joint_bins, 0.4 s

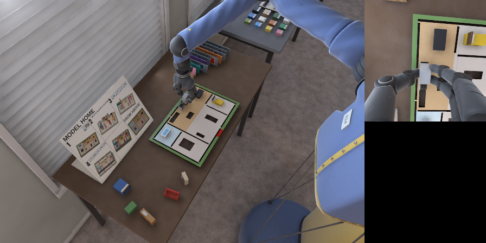R joints 91 46 -114 94 -73 -1 -26, 758 -376 79, -6 -7 -100, -96 28 4, 18, tips 0 -22 176, 15 18 178, -15 19 178. Torso joints 807. Base. Camera 526 591 1285, 14 -55 -82, -97 -26 1

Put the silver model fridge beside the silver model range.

126 130 128 127 130 129 125 5 128 128 128 128 128 128 128 128 128 128 128 128 128
